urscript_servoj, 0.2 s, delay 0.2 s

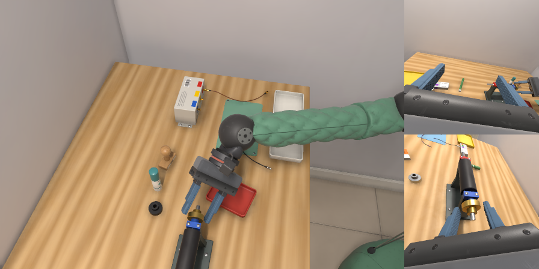R joints 19 11 -16 87 57 -60 94, 859 -61 126, 45 72 -53, 85 -16 50, 49. L joints 6 55 -23 119 1 -22 -127, 758 339 322, 93 -32 -17, -32 -95 3, 110. Torso joints 915. Camera 835 228 823, 2 -60 -80, -100 -1 -1
servoj([0.3348, 0.1955, -0.2855, 1.5114, 1.0006, -1.0434, 1.6375]) # right
rq_move(141) # right
servoj([0.1019, 0.9590, -0.4043, 2.0736, 0.0201, -0.3875, -2.2093]) # left
rq_move(0) # left
set_torso([0.915])

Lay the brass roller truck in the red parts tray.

servoj([0.3334, 0.2004, -0.2825, 1.5135, 1.0047, -1.0468, 1.6363]) # right
rq_move(254) # right
